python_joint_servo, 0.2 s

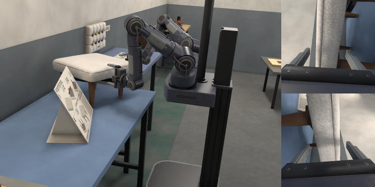R joints 36 56 20 112 -90 -56 -87, 504 -89 213, 52 85 0, 1 0 100, 100. L joints 17 51 -18 127 120 88 -97, 485 194 212, 84 -54 -1, -1 1 -100, 100. Torso joints 579. Base. Camera -107 1960 734, 21 -92 -32, -97 -24 6
right.servo_j([0.636, 0.971, 0.345, 1.961, -1.572, -0.974, -1.512])
right.gripper.move(0.100)
left.servo_j([0.300, 0.884, -0.306, 2.209, 2.098, 1.543, -1.689])
left.gripper.move(0.100)
torso.move(0.579)
base.move(0.000, 0.000, 0.000)

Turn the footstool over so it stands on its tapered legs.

right.servo_j([0.710, 0.890, 0.306, 2.006, -1.668, -1.042, -1.452])
left.servo_j([0.369, 0.832, -0.373, 2.278, 1.974, 1.603, -1.702])
